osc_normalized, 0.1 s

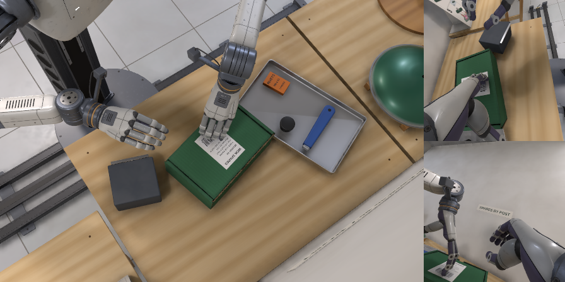R 409 -137 207, 83 33 -45, 49 -7 87, 22, tips 15 29 124, 21 65 126, 4 65 125, -12 66 121, -28 68 109. L 455 39 117, -18 35 -92, -22 90 39, 96, tips 15 37 106, 21 -130 107, 4 -129 109, -13 -131 105, -31 -125 83. Base. Camera 701 -423 1238, -16 31 -94, 82 57 5

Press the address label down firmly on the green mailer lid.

[0.000, 0.000, 0.000, 0.000, 0.000, 0.000, 0.55, 0.000, 0.000, 0.000, 0.000, 0.000, 0.000, 0.000, 0.000, 0.000, 0.000, 0.000, 0.000, 0.000, 0.000, 0.000, 0.000, 0.000, 0.000, 0.000, 0.000, 0.000, -1.00, 0.000, 0.000, 0.000, 0.000, 0.000, 0.000, 0.000, 0.000, 0.000, 0.000, 0.000, 0.000, 0.000, 0.000, 0.000, 0.000, 0.000, 0.000]
